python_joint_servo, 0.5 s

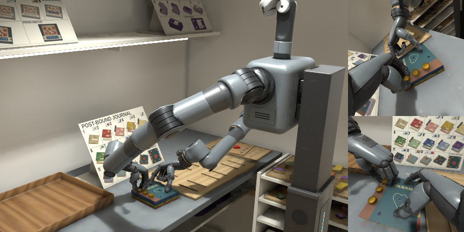R joints 37 12 -88 83 -10 -60 133, 450 182 46, 9 51 -85, 97 -23 -4, 54, tips 19 -2 123, 28 92 125, 6 44 74, -13 41 65. L joints 41 62 -79 66 -42 55 66, 492 264 49, 0 -5 -100, 6 100 -5, 11, tips 13 -35 123, 25 -63 123, 6 -62 123, -13 -41 58. Torso joints 778. Base. Camera -516 1480 806, 55 -79 -27, -82 -58 3
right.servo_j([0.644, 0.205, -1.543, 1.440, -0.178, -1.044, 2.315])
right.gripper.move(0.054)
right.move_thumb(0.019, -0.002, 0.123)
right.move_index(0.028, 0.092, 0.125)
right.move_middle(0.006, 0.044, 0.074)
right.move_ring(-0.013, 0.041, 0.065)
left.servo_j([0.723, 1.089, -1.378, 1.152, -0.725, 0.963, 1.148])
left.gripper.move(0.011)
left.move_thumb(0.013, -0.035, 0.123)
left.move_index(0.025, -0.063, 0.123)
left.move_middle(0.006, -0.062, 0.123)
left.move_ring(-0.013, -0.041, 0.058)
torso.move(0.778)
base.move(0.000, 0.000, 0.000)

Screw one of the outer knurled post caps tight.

right.servo_j([0.643, 0.190, -1.550, 1.408, -0.176, -1.040, 2.317])
right.gripper.move(0.052)
right.move_thumb(0.016, -0.001, 0.124)
right.move_index(0.027, 0.093, 0.125)
right.move_ring(-0.013, 0.041, 0.066)
left.servo_j([0.767, 1.023, -1.397, 1.050, -0.780, 1.111, 1.035])
left.gripper.move(0.016)
left.move_thumb(0.013, -0.032, 0.123)
left.move_index(0.025, -0.066, 0.124)
left.move_middle(0.006, -0.066, 0.123)
torso.move(0.777)
